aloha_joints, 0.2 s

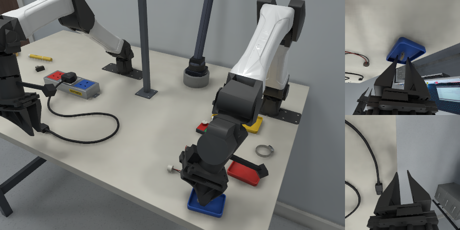R joints 3 48 48 70 80 80, 570 -206 82, 22 18 -96, 94 21 25, 24. L joints 3 29 92 38 70 -55, 510 252 20, 31 -36 -88, 86 50 10, 23. Camera 905 382 550, -71 -38 -59, -48 88 0
[0.052, 0.512, 1.604, 0.669, 1.223, -0.954, 0.30, 0.044, 0.843, 0.840, 1.227, 1.403, 1.399, 0.31]

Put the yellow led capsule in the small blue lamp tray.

[0.052, 0.512, 1.604, 0.669, 1.223, -0.954, 0.30, 0.044, 0.843, 0.840, 1.227, 1.403, 1.399, 0.31]
